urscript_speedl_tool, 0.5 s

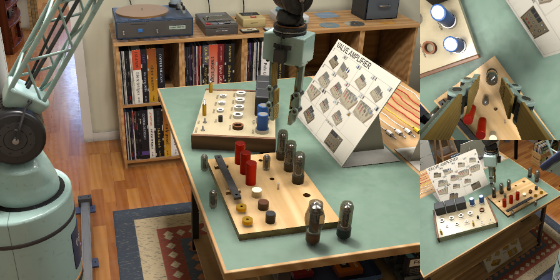R 212 642 1447, -1 100 1, 84 2 -54, 44. Camera 809, 0 45 89, 100 0 0

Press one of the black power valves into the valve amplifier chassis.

speedl(in_tool([-0.005, 0.006, 0.007, 0.00, 0.00, 0.00]), a=5)
rq_move(191)
